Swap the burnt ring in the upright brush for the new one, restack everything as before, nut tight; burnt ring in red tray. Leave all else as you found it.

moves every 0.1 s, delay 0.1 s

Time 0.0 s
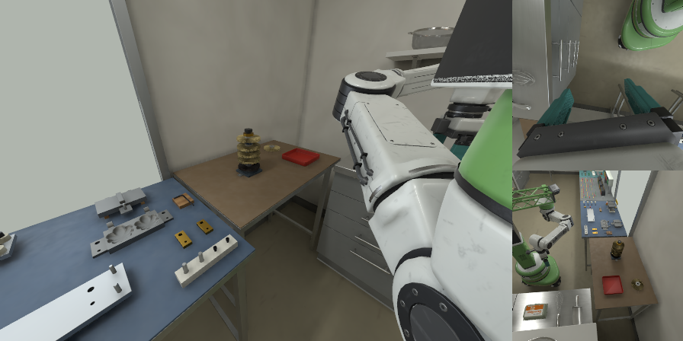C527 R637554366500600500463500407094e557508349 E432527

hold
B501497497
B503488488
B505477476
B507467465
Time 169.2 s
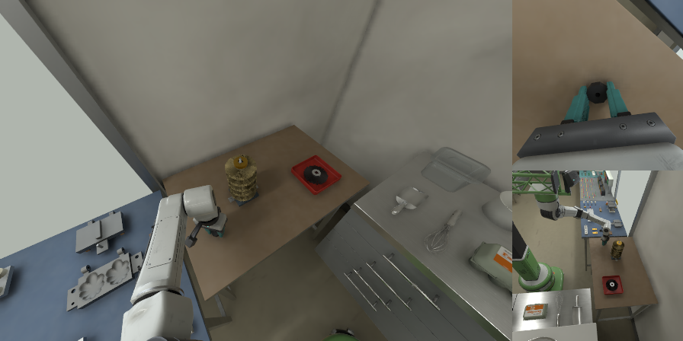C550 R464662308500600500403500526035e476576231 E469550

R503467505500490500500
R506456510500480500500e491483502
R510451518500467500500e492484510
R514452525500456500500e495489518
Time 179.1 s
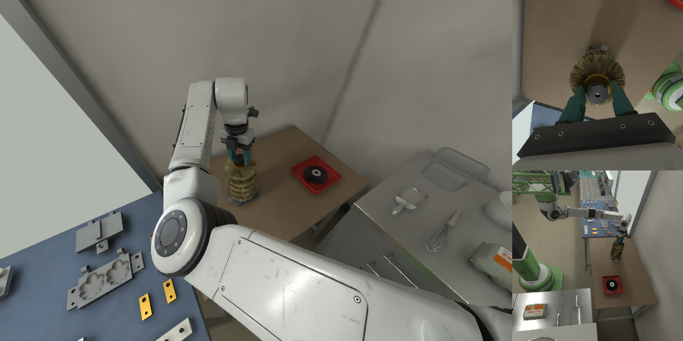C550 R487610353500600500592499461047e480563271 E469550

R500500499500501500460
R500500499500500500460
R500500500500500500460
hold
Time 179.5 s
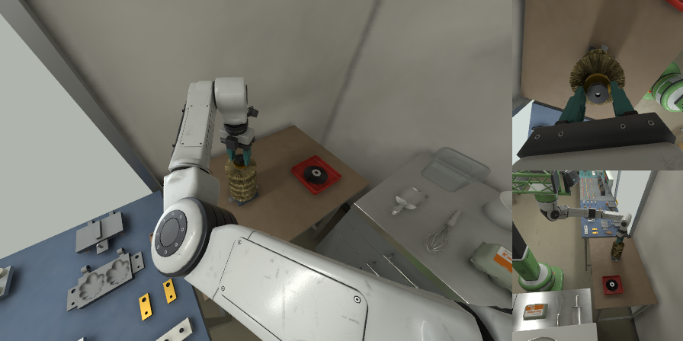C550 R487610352501600500592499461047e480563271 E469550

hold
R500499500500500500463
hold
hold
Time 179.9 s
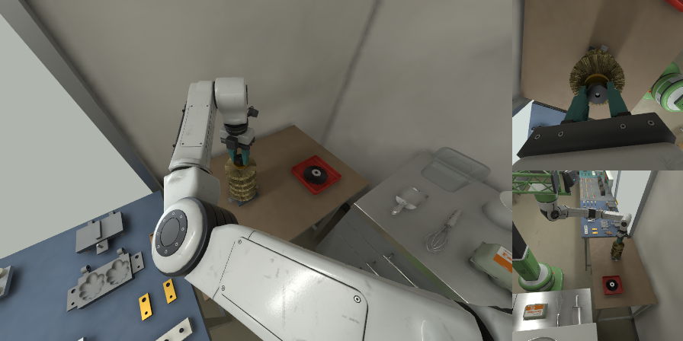C550 R487610352501600500592499461035e480563271 E469550

R500499500500512501500
R500499500500532501500
R499499500500547500500e495489499
R499499500500553500500
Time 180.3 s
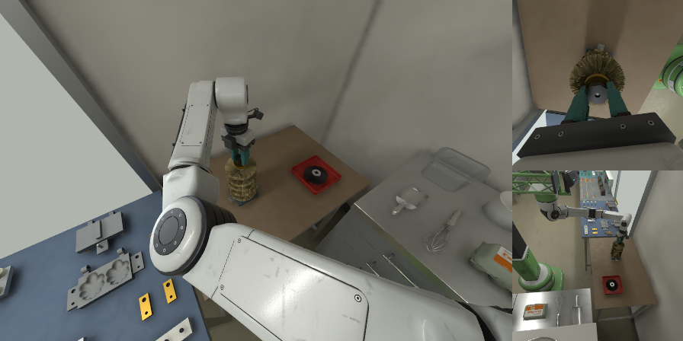C550 R487610352500600499576499435035e480563271 E469550

R499499500501554500500
R500499500501553500500e496491499
R500499500500553500500
R500499500500553500500
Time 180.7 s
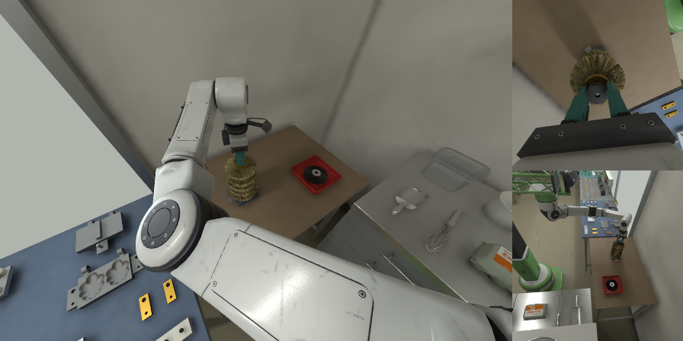C550 R487610352500600499508499400035e478558271 E469550

R500499500501554500500e496491499
R500499500501554500500
R500499500500553499500
R500499500500553499500e498493499
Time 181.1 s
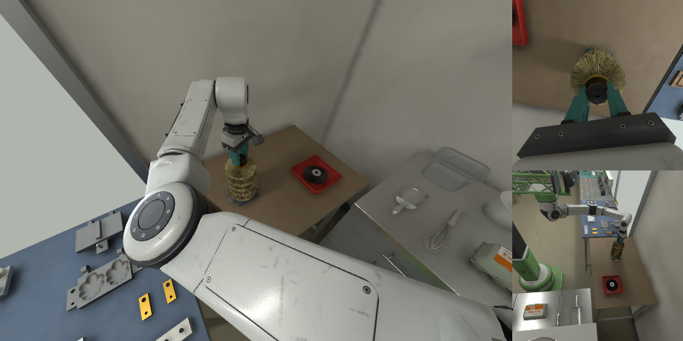C550 R487610353500600499435499424035e477555271 E469550

R500499500500554499500
R500499499500554499500
R500499499500553499500e497491499
R500499499500553499500
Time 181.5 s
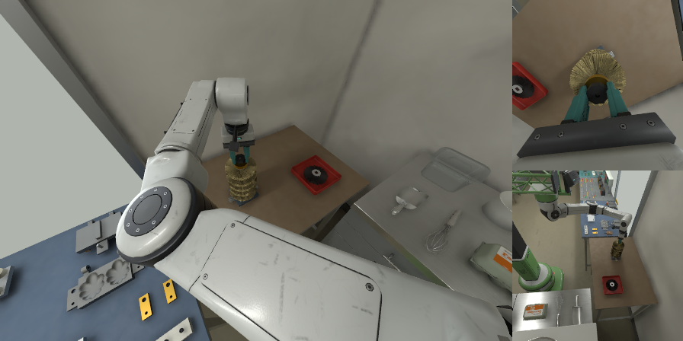C550 R487610353500600500400500492035e476553271 E469550

R500499499500553499500
R499499499500553499500
R499499499500554499500e499495501
R499499499499554499500
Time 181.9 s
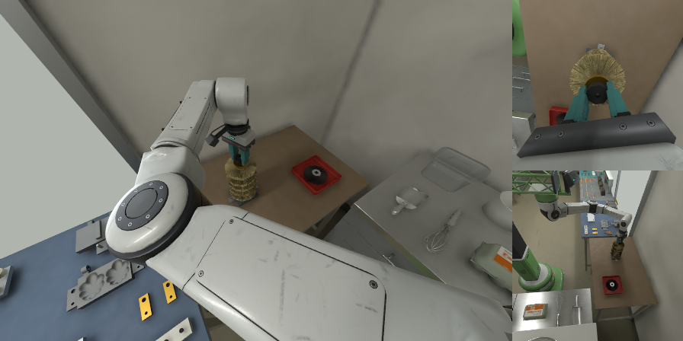C550 R487610353500600500424500565035e475550271 E469550

R499499499499553500500e499493501
R499499500499553500500
R499499499499553500500
R499499499499553500500e499493501
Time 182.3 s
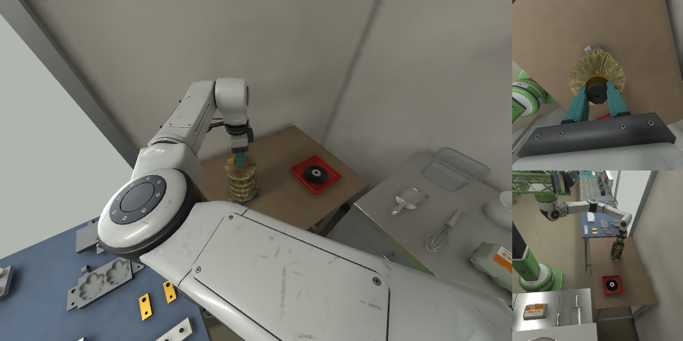C550 R487610353500600500492500600035e475548271 E469550

R499499499499553500500
R499499500499553500500
R499499500499554500500e500494502
R499499500500554500500
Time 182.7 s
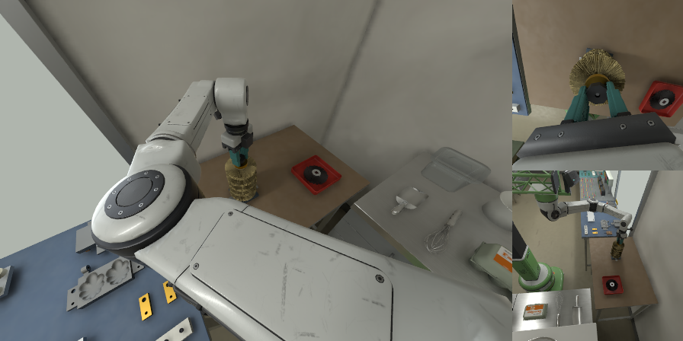C550 R487610353500600500564500576035e475546271 E469550

R499499500500542500500
R499499500500520500500
R499499500500505500500
hold
